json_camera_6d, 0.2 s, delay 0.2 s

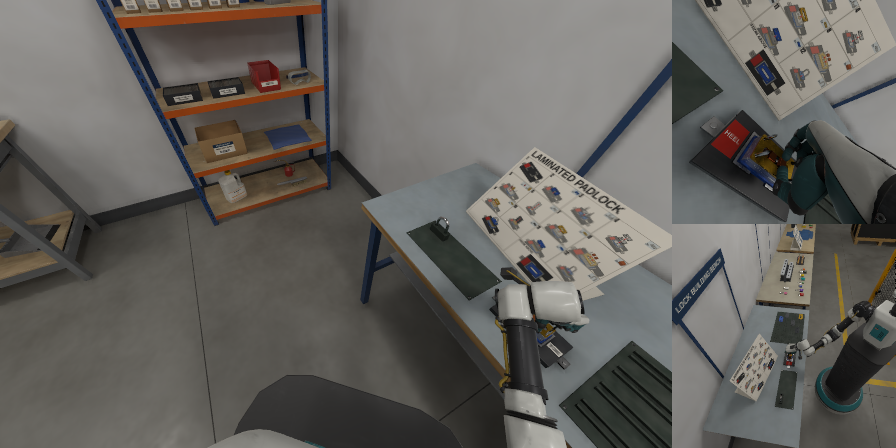R 531 263 641, 10 81 58, 89 -34 32, 2, tips 17 34 107, 19 57 108, 7 45 63, -10 43 56, -22 42 51. Base. Camera 691, 0 -69 -73
{"arm": {"position": [0.531, 0.263, 0.641], "rotation": [-0.452, -0.486, 0.748, 0.886, -0.339, 0.316], "gripper": 0.002, "thumb": [0.017, 0.034, 0.107], "index": [0.019, 0.057, 0.108], "middle": [0.007, 0.045, 0.063], "ring": [-0.010, 0.043, 0.056], "little": [-0.022, 0.042, 0.051]}, "base": [0.000, 0.000, 0.000]}

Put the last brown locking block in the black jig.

{"arm": {"position": [0.531, 0.260, 0.638], "rotation": [-0.452, -0.486, 0.748, 0.886, -0.338, 0.316], "gripper": 0.008, "thumb": [0.017, 0.030, 0.107], "index": [0.017, 0.063, 0.108], "middle": [0.007, 0.044, 0.066], "ring": [-0.010, 0.041, 0.058], "little": [-0.022, 0.041, 0.053]}, "base": [0.000, 0.000, 0.000]}
